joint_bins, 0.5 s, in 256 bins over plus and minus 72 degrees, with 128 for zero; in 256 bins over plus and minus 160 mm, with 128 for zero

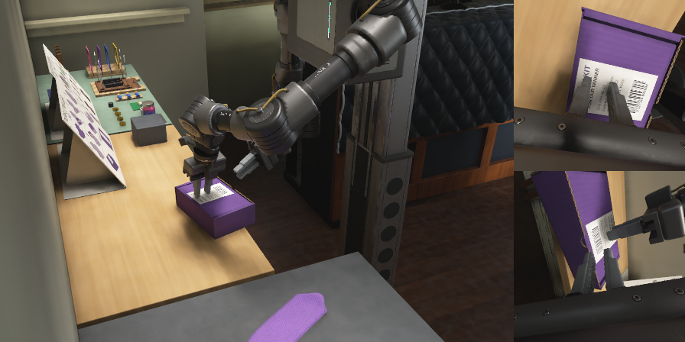R joints -3 13 -80 107 68 -27 -94, 350 -25 884, 87 22 -44, 43 11 90, 14. L joints 57 9 -84 79 -69 -29 73, 475 -2 862, 6 -23 -97, -97 -24 0, 24. Torso joints 882. Base. Camera 832 1291 1650, -33 -81 -48, -92 38 -1

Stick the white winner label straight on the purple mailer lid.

128 128 128 128 128 128 128 33 128 128 120 148 124 122 151 69 128 128 128 128
